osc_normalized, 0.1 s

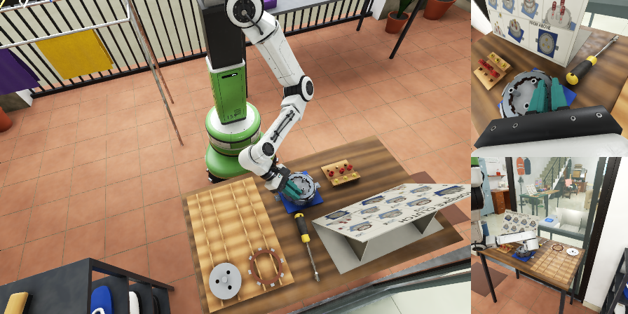R 759 44 67, 56 58 -59, 72 -69 0, 13. Base. Camera 1072 -222 884, -55 10 -83, 28 96 -7

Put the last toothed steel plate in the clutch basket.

[0.000, 0.000, 0.000, 0.000, 0.000, 0.000, 0.78, 0.000, 0.000, 0.000]
